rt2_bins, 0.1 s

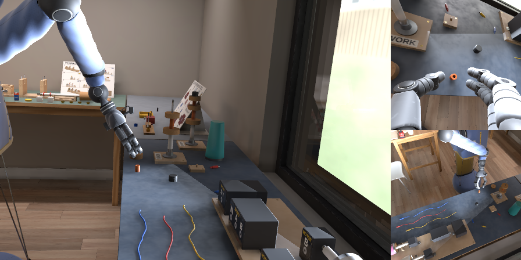R 714 -216 83, 56 -21 -80, 1 -97 26, 49, tips 0 -36 176, 15 35 178, -15 35 178. Base. Camera 684 -1747 529, 17 96 -22, 99 -15 7

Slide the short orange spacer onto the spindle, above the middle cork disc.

0 128 128 128 128 128 128 173 128 128 128 128 128 128 128 128 128 128 128 128
